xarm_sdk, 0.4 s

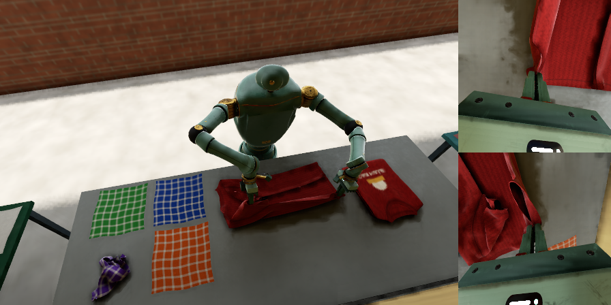R 630 -227 967, 36 -1 -93, 93 -1 36, 4. L 639 251 875, 16 -15 -98, -99 3 -17, 4. Base. Camera 1097 -378 1955, -62 8 -78, 18 98 -4
right.set_servo_cartesian([630.3, -227.2, 966.5, 158.7, 0.4, 89.4])
right.set_gripper_position(33)
left.set_servo_cartesian([639.3, 250.7, 874.6, -170.3, -8.1, -93.4])
left.set_gripper_position(29)
base.move(0.0, 0.0, 0.0)

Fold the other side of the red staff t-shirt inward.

right.set_servo_cartesian([571.2, -226.0, 956.1, 158.8, 0.4, 88.8])
right.set_gripper_position(43)
left.set_servo_cartesian([626.2, 252.3, 869.5, -166.0, -7.8, -105.0])
left.set_gripper_position(41)
base.move(-0.2, -0.1, 0.0)
